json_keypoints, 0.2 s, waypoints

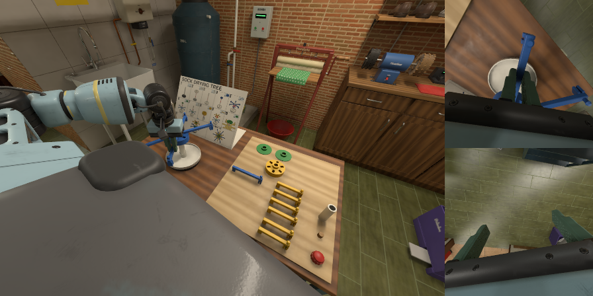R 367 -403 1197, 1 1 -100, 86 51 1, 110. L 338 488 990, 0 -1 -100, -63 78 -1, 11. Base. Head 39 44. Camera 107 52 1424, 56 46 -69, 63 -78 0
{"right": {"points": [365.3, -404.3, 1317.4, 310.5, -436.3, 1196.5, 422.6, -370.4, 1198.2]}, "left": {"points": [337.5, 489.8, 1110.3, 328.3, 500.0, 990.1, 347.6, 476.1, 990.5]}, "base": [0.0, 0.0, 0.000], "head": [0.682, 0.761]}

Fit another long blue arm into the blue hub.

{"right": {"points": [363.9, -404.1, 1317.3, 310.5, -436.3, 1195.9, 422.6, -370.5, 1198.8]}, "left": {"points": [337.3, 488.3, 1104.4, 331.6, 495.8, 984.4, 344.2, 480.3, 984.5]}, "base": [-0.7, -0.4, 0.000], "head": [0.680, 0.760]}
